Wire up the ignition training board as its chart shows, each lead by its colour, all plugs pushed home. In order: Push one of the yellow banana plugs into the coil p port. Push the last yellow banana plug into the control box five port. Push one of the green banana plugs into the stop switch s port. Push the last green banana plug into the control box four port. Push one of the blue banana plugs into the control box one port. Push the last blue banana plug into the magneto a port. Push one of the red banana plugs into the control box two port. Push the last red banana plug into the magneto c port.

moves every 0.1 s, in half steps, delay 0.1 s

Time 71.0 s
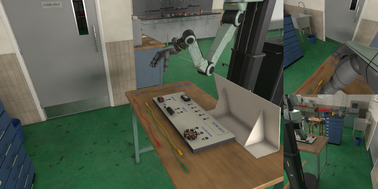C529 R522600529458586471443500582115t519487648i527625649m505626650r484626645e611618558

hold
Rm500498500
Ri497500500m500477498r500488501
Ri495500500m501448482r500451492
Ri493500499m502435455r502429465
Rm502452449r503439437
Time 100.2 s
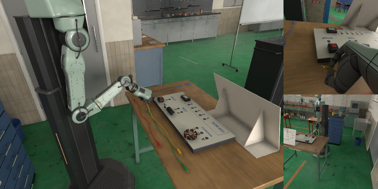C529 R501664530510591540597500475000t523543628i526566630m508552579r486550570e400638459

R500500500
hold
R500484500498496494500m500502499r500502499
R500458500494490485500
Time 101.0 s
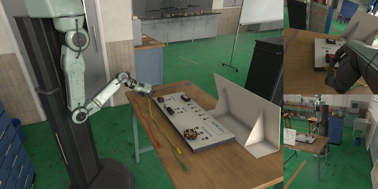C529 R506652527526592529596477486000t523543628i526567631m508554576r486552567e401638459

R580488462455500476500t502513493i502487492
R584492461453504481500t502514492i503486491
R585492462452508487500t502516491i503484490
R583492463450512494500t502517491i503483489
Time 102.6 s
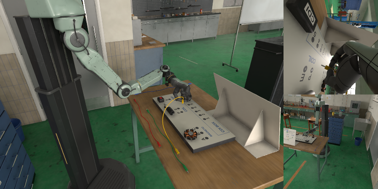C529 R558652493484555418598498480000t523543628i526566631m508554576r486552567e464622500

R493530471
R494514485t502516492i502484490
Rt501511494i501488492m500500499
Rt501507497i501492495r500500499
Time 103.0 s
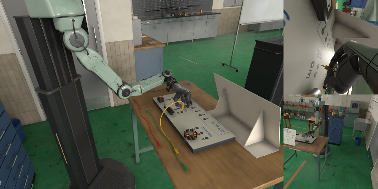C529 R557656488483553417598500479000t523543628i526566631m508554576r486552567e462624498

hold
hold
R499500498m500500501r500500501
hold
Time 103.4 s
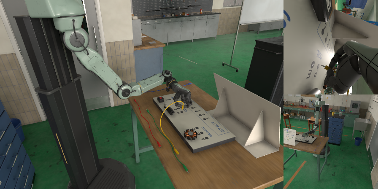C529 R557657488483553417598500479000t523543629i526566631m508554575r486552566e462624498

R496504493
R492510486
R492514488
R496510495
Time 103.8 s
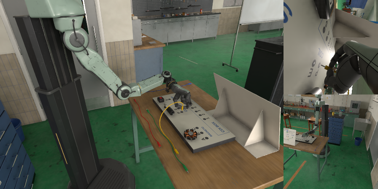C529 R556658486483553417598500479000t523543629i526566631m508554576r486552567e460625496

R500508500
R501510504
R502508508
R501504512t502509496i501491495
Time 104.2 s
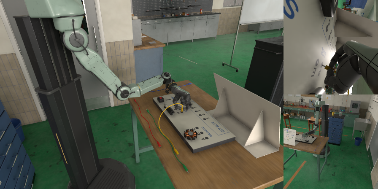C529 R556660487483553417598499479000t523543628i526566631m508554576r486552567e461625497

R502502514t502511495i501489493
R503500516t503513494i502487492
R503502512t503515492i503485490
R501504502t503516491i503484489
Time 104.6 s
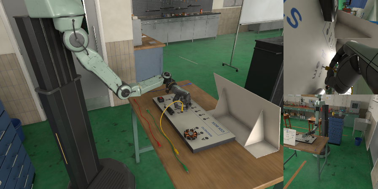C529 R557660489483553417598500479000t523543629i528567631m508554576r486552567e462624498

Rt503517490i500482487
Rt504515492i503484490
hold
Rt503511494i502488492m500500499r500500499
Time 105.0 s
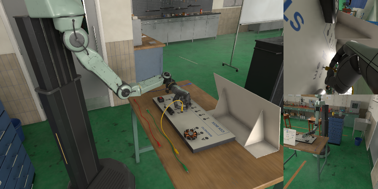C529 R556660489483553417598500479000t522543629i525567631m508554576r486552567e462624498

Rt503508496i502491494
Rt503510495i502489493
Rt503508497i502492495
Rt502507497
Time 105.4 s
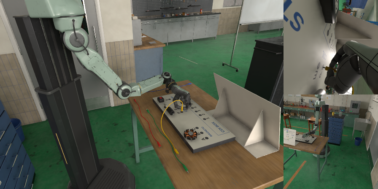C529 R556660489483553417598500480000t523542628i525567631m508554575r486552566e462624498

Rm500500501r500500501
R500504500t503509496i502490494
R498510501t503511495i502489493
R498514501t503513494i502487492
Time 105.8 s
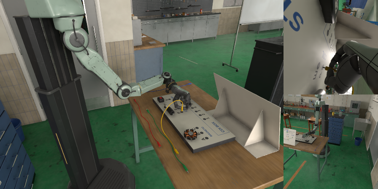C529 R557660489483553417598500479000t523542629i525567631m508554576r486552567e462624498

R500516500t503515492i503485490
R500514500t503516491i503484489
Rt504517491i504483489
R498510499
